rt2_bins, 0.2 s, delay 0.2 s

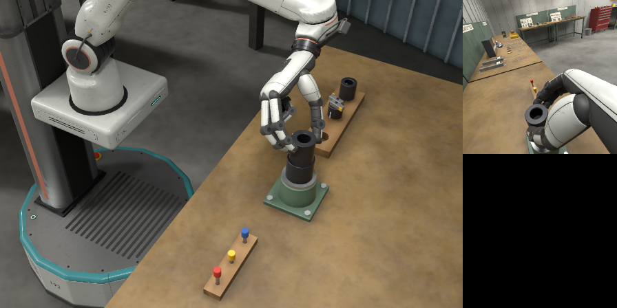R 740 -102 183, 55 -40 -73, -58 -82 2, 45, tips 22 33 177, 34 98 178, 8 99 178, -15 61 79, -31 60 72. Base. Camera 1048 -981 1043, -34 62 -70, 88 48 0

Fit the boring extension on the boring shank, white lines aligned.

0 129 128 126 128 128 128 198 126 121 131 128 130 128 129 131 129 128 128 128 128 128 128 128 128 128
